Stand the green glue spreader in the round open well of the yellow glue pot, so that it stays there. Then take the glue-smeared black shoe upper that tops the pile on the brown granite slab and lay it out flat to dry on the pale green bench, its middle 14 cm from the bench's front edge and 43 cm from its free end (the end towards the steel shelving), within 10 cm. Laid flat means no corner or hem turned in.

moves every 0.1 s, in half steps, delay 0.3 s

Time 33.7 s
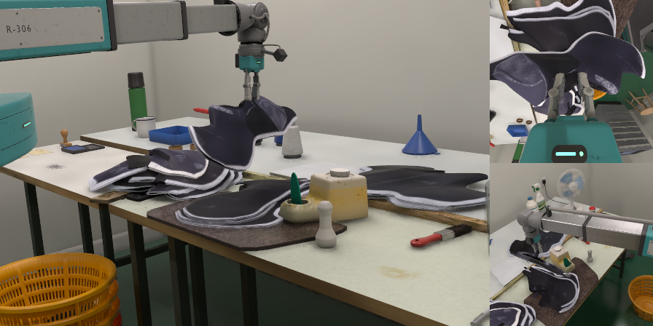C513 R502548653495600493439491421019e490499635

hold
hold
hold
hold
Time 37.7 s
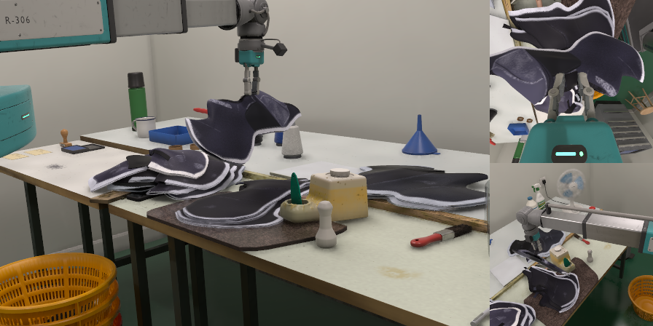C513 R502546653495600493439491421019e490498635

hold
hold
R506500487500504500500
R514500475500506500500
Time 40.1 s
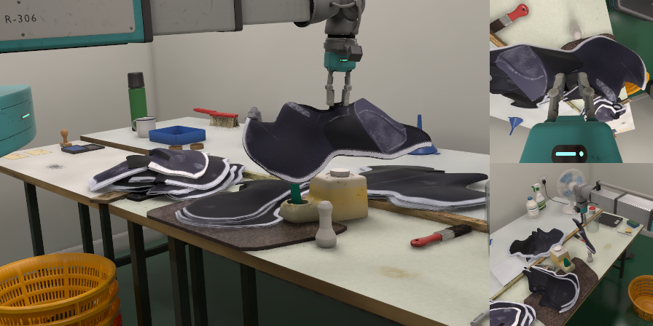C513 R549546575491600499402491484019e531498563

R552498414500526500500
R554500414500524500500
R550500419500522500500
R545500430498520499500
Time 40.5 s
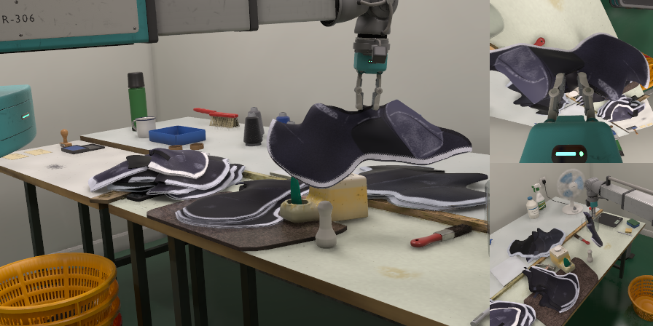C513 R560546556491600501400491503018e541497546

R537498442498516499500
R529498453500512500500
R521500465500510500500
R514500475500508500500
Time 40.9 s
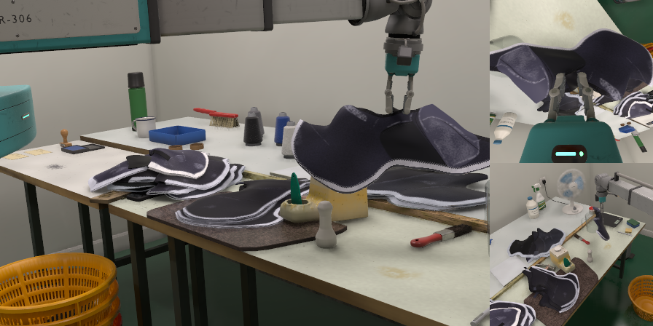C513 R570546541491600502402491518018e550498532

R508500488
hold
hold
hold
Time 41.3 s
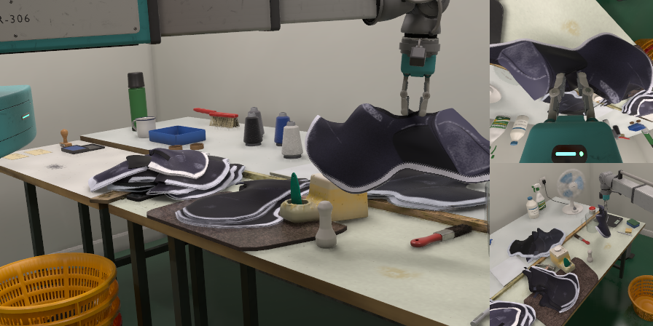C513 R574546535491600503403491523018e553498527

hold
hold
hold
hold
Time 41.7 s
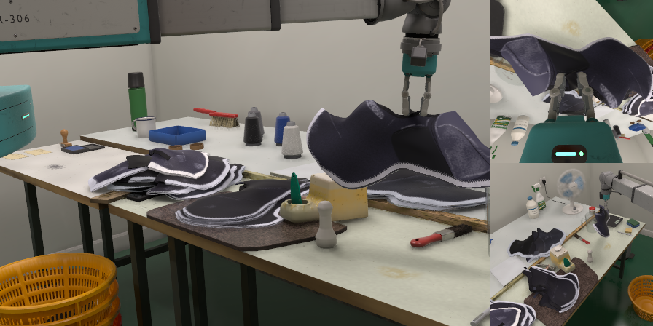C513 R574546535491600503403491523017e553498527

hold
hold
hold
hold
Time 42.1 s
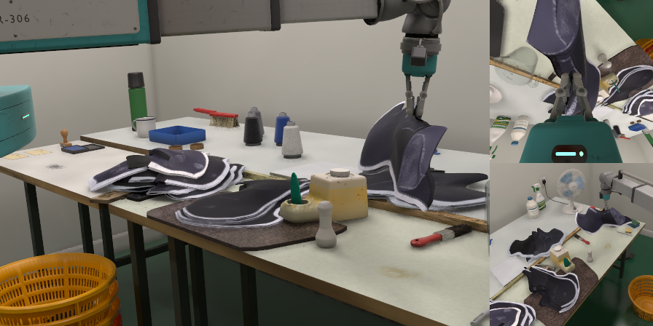C513 R574546535491600503403491523003e553498527

hold
hold
hold
hold
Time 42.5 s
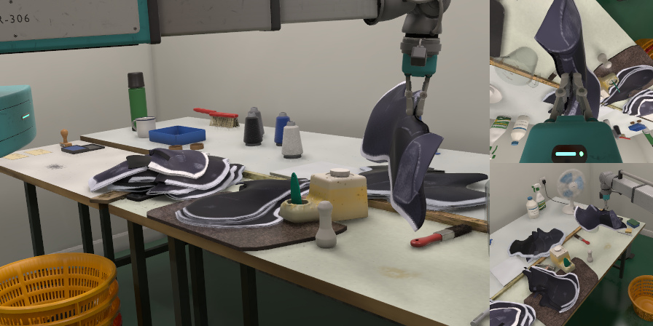C513 R574546535491600503403491523003e553498527

hold
hold
hold
hold
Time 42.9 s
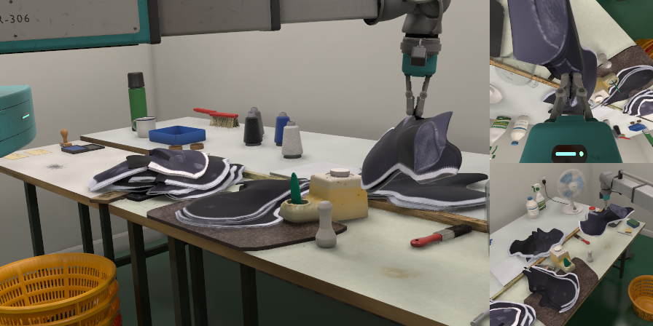C513 R574546535491600503403491523003e553498527

hold
hold
hold
hold
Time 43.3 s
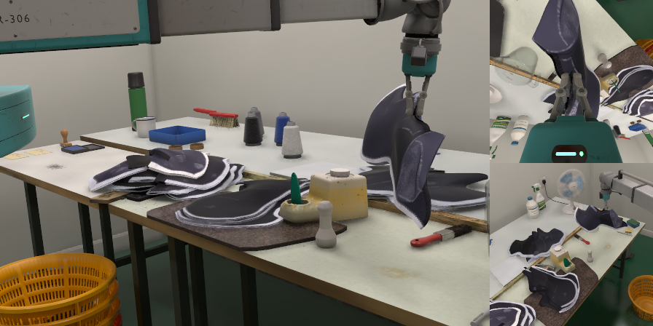C513 R574546535491600503403491523003e553498527

hold
hold
hold
hold
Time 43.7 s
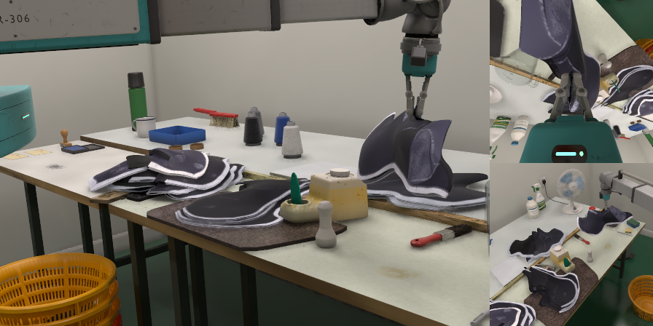C513 R574546535491600503403491523003e553498527

hold
hold
hold
hold
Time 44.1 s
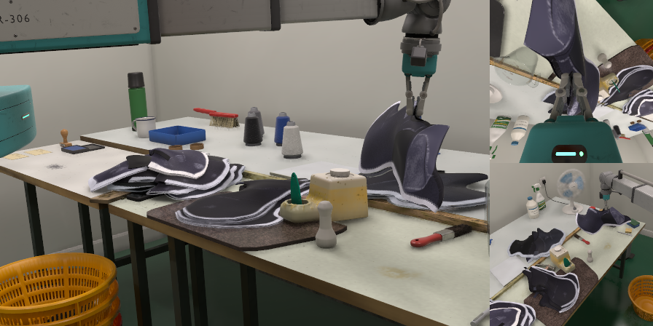C513 R574546535491600503403491523003e553498527

hold
hold
hold
hold
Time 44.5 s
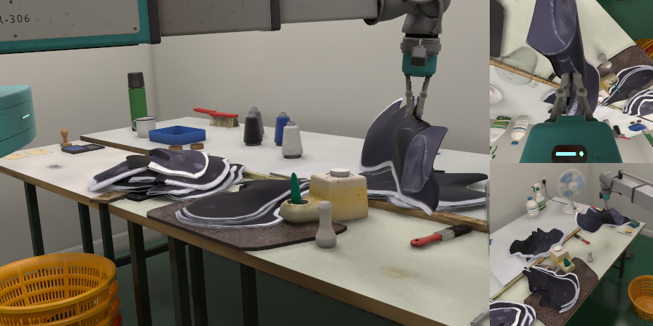C513 R574546535491600503403491523003e553498527

hold
hold
hold
hold
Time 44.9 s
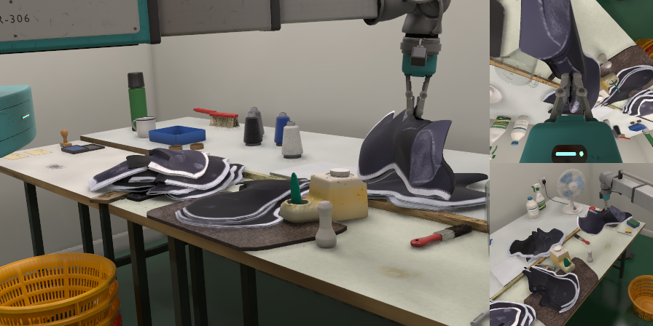C513 R574546535491600503403491523003e553498527

hold
hold
hold
hold
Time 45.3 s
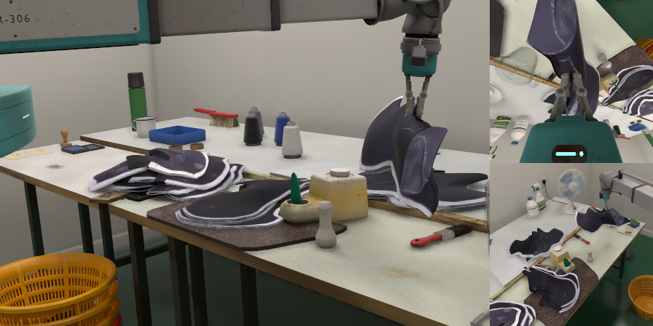C513 R574546535491600503403491523003e553498527

hold
hold
hold
hold
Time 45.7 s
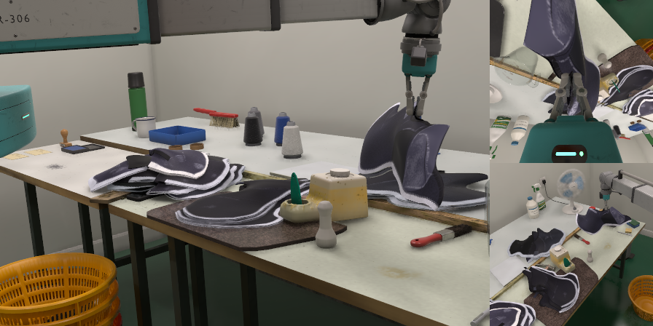C513 R574546535491600503403491523003e553498527

hold
hold
hold
hold
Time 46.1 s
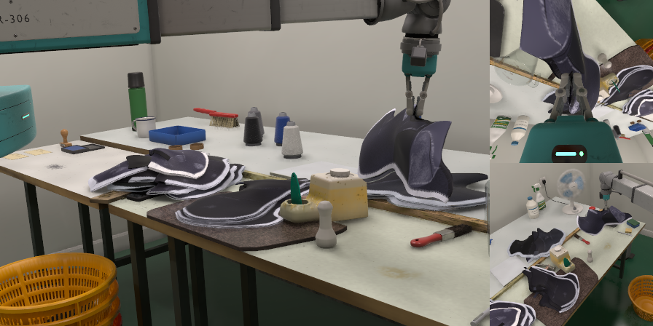C513 R574546535491600503403491523003e553498527

hold
hold
hold
hold
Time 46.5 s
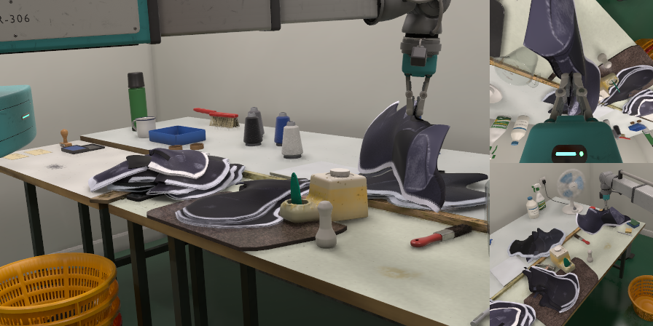C513 R574546535491600503403491523003e553498527

hold
hold
hold
hold
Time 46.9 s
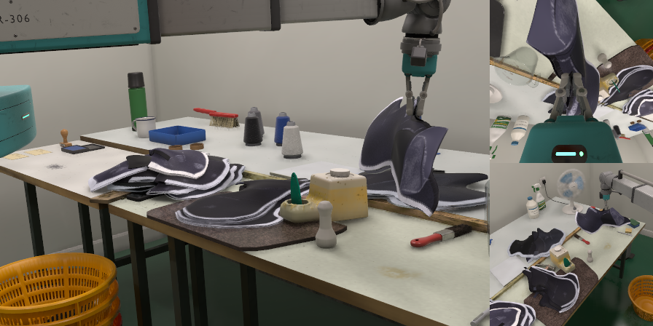C513 R574546535491600503403491523003e553498527

hold
hold
hold
hold
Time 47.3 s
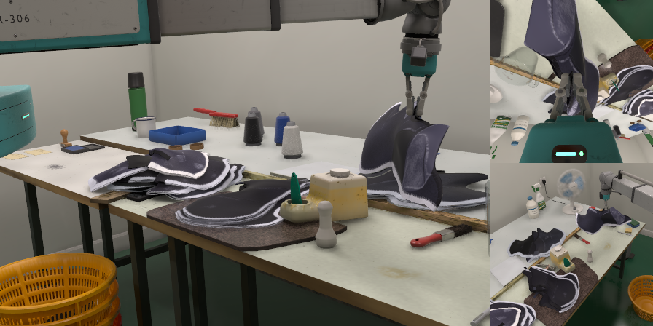C513 R574546535491600503403491523003e553498527

hold
hold
hold
hold
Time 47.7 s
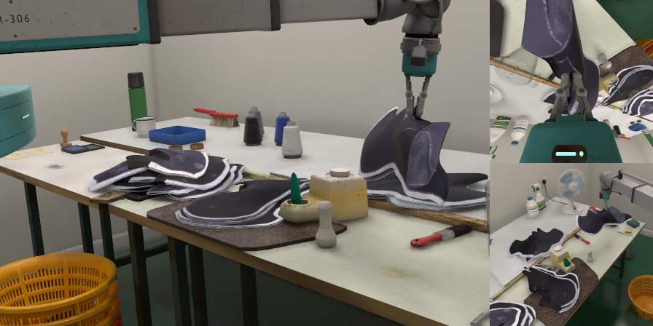C513 R574546535491600503403491523003e553498527

hold
hold
hold
hold
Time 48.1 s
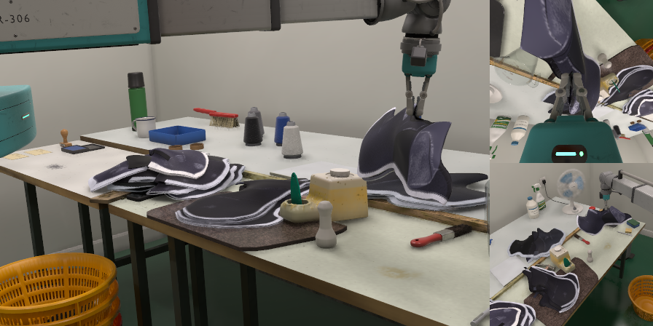C513 R574546535491600503403491523003e553498527

hold
R500498500500496500500
R499498502500490500500
R499500502500484500500
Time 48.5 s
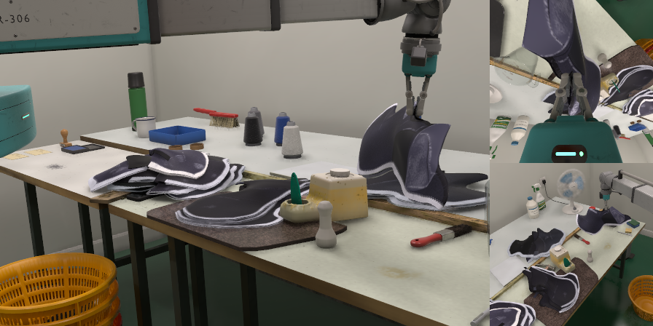C513 R574546535491600503403491523003e553498527

R499500502500480500500
R499500502500476500500
R499498504501472498500
R498498506501468498500
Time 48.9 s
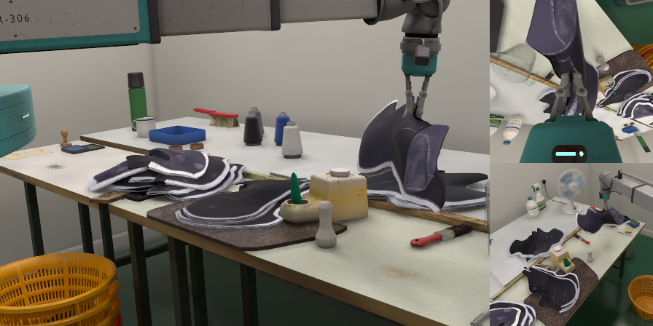C513 R574546535491600502401491513003e553498528

R499500504500466500500
R501500504500464500500
R501500504500464500500
R499498504500464500500
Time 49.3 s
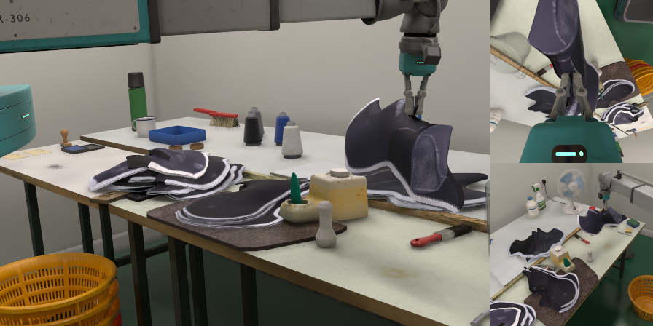C513 R574546536492600500401492490003e553498529

R499500504500466500500
R501500504500466500500
R501500504500464500500
R501500504500464500500
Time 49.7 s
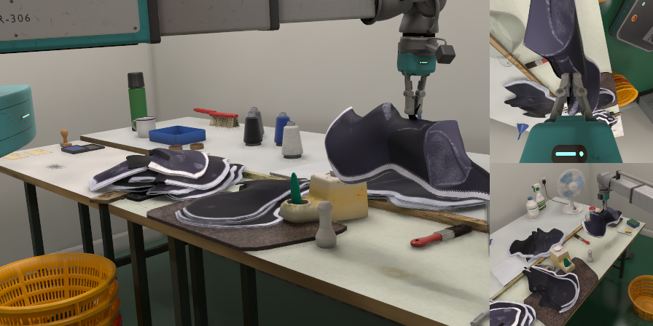C513 R574546537492600498407492465003e553498531

R499500504498466499500
R499500504498468499500
R499500504499472502500
R501500503499476502500
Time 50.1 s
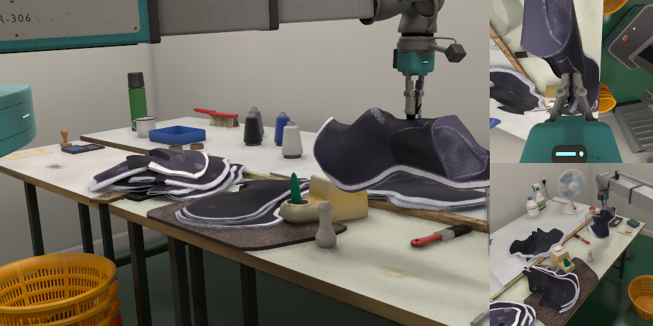C513 R574546538493600495419492442003e552498533

R501500503499480502500
R499500502500486500500
R499500502500490500500
hold
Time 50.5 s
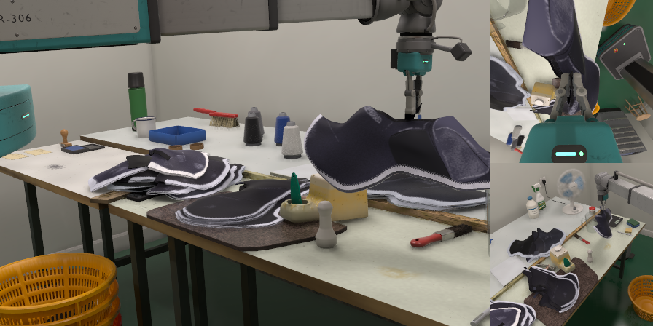C513 R574546539494600493431491428003e553498534

R500500500
hold
hold
hold
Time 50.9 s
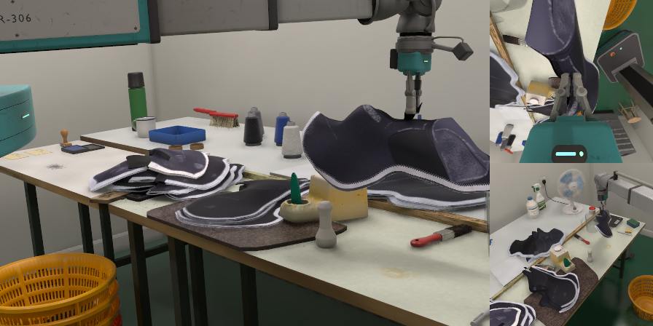C513 R574546539494600493435491425003e552498535

hold
hold
hold
hold
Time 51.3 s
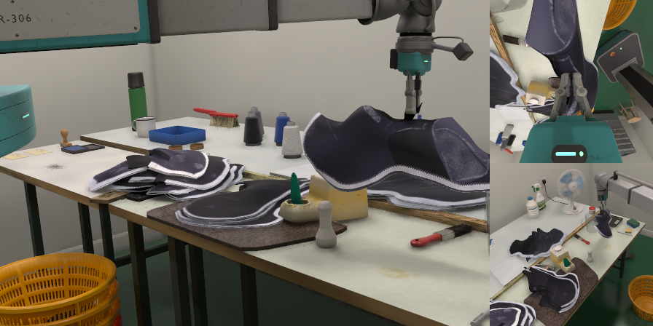C513 R574546539494600493435491425003e552498534

hold
R500502500
R500508500e500508500
R500516500e500518500
R500526500e500526500
R500536500e500536500
R498544499e500542500
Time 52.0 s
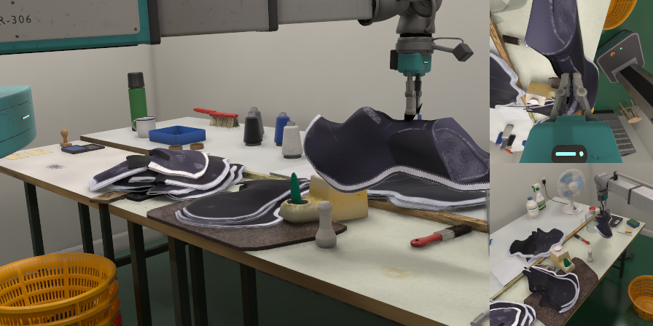C513 R574547539494600493435491425003e552499534

R498550499e498544499
R500558500e498544499
R500556500e500544500
R500558500e500544500
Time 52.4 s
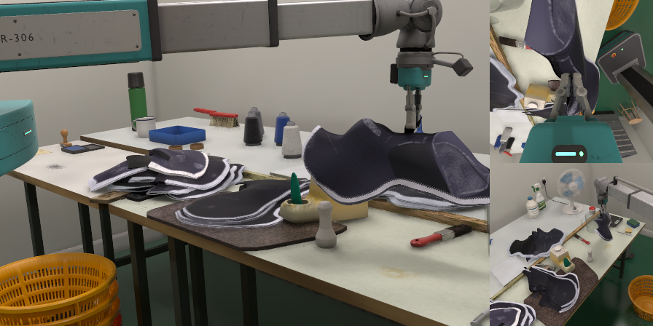C513 R574555539494600493435491425003e552508534

R500556500e500544500
R500556500e500544500
R500558500e500544500
R500558500e500544500
